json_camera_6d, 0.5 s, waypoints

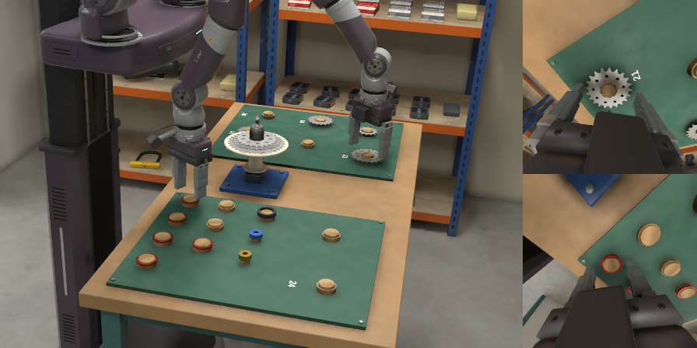R -160 30 1701, -3 91 42, 72 32 -62, 57. L 277 -73 1968, -4 90 42, -63 -35 69, 94. Base. Camera 793, 4 -91 -42
{"right": {"position": [-0.160, 0.030, 1.701], "rotation": [0.693, -0.283, 0.663, 0.720, 0.315, -0.619], "gripper": 0.057}, "left": {"position": [0.277, -0.073, 1.968], "rotation": [-0.777, 0.240, -0.582, -0.628, -0.351, 0.694], "gripper": 0.094}, "base": [0.000, 0.000, 0.000]}

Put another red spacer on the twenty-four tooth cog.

{"right": {"position": [-0.159, 0.048, 1.708], "rotation": [0.693, -0.283, 0.663, 0.720, 0.315, -0.618], "gripper": 0.057}, "left": {"position": [0.277, -0.073, 1.970], "rotation": [-0.777, 0.240, -0.582, -0.629, -0.352, 0.694], "gripper": 0.094}, "base": [0.000, 0.000, 0.000]}
